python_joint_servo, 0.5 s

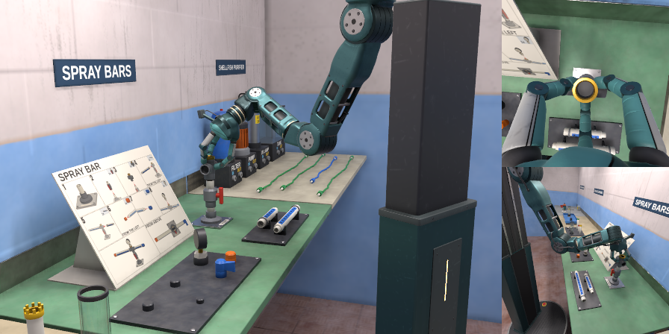R joints -4 21 98 56 -93 95, 553 166 204, 36 29 -89, 17 -95 -25, 31, tips 0 -23 152, 20 11 151, -22 13 153. Torso joints 844. Base. Camera -782 1040 504, 77 -60 -20, -62 -79 -1
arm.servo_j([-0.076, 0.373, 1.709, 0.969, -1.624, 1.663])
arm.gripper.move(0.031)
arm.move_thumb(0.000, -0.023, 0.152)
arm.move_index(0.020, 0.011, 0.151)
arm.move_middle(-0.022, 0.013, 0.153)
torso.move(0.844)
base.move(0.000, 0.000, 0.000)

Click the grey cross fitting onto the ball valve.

arm.servo_j([-0.076, 0.357, 1.681, 0.968, -1.600, 1.627])
arm.gripper.move(0.016)
arm.move_thumb(-0.001, 0.002, 0.139)
arm.move_index(-0.010, -0.002, 0.132)
arm.move_middle(0.013, -0.009, 0.127)
